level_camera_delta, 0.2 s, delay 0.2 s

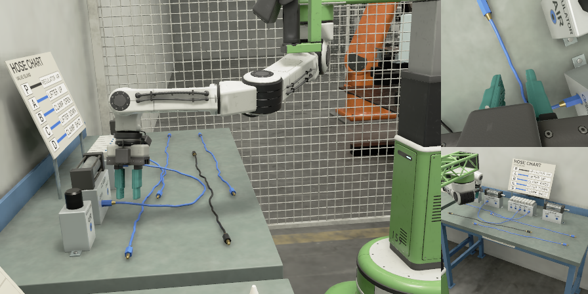R -247 404 1048, -4 97 -25, -99 0 15, 32. Base. Camera 503, -1 27 96, 100 4 0

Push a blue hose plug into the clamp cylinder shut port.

R510525411499478500500
